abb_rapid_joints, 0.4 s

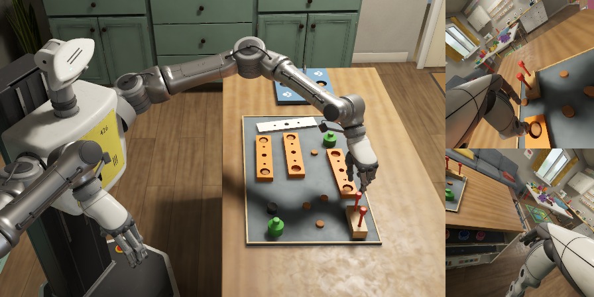R joints 94 82 -52 144 -90 99 -85, 378 -218 196, 0 0 -100, 98 -21 0, 104, tips 9 -10 133, 25 112 135, 7 113 135, -11 113 131. L joints 91 63 -95 69 127 -44 -30, 796 351 70, 3 -2 -100, -75 67 -4, 27, tips 14 -21 134, 16 -80 136, 7 -48 75, -11 -44 70. Torso joints 558. Base. Camera 919 -731 1052, -36 68 -63, 89 45 -2
T_ROB_R: MoveAbsJ [93.9,81.9,-52.2,144.1,-89.8,98.9,-85.1], vmax, fine, tool0;
T_ROB_R: g_MoveTo 103.7;
T_ROB_R: Set_thumb [8.8,-10.0,133.1];
T_ROB_R: Set_index [24.9,112.3,134.9];
T_ROB_R: Set_middle [6.5,112.7,135.3];
T_ROB_R: Set_ring [-11.4,113.1,131.3];
T_ROB_L: MoveAbsJ [91.1,62.6,-95.2,68.9,126.7,-43.5,-29.7], vmax, fine, tool0;
T_ROB_L: g_MoveTo 26.8;
T_ROB_L: Set_thumb [13.7,-21.0,134.3];
T_ROB_L: Set_index [16.0,-80.5,135.7];
T_ROB_L: Set_middle [7.1,-47.5,74.9];
T_ROB_L: Set_ring [-11.0,-43.9,69.5];
Set_torso [557.6];
Set_base [0.0,0.0,0.0];

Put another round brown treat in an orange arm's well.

T_ROB_R: MoveAbsJ [94.0,81.9,-52.1,144.3,-89.7,99.0,-85.0], vmax, fine, tool0;
T_ROB_R: Set_thumb [8.8,-9.9,133.1];
T_ROB_R: Set_index [24.9,112.2,134.9];
T_ROB_R: Set_ring [-11.4,113.0,131.4];
T_ROB_L: MoveAbsJ [91.4,54.1,-99.6,62.3,124.1,-38.0,-21.1], vmax, fine, tool0;
T_ROB_L: g_MoveTo 27.4;
T_ROB_L: Set_thumb [13.5,-21.1,134.3];
T_ROB_L: Set_index [15.9,-80.8,135.7];
T_ROB_L: Set_middle [7.1,-47.6,79.2];
T_ROB_L: Set_ring [-11.0,-43.4,71.0];
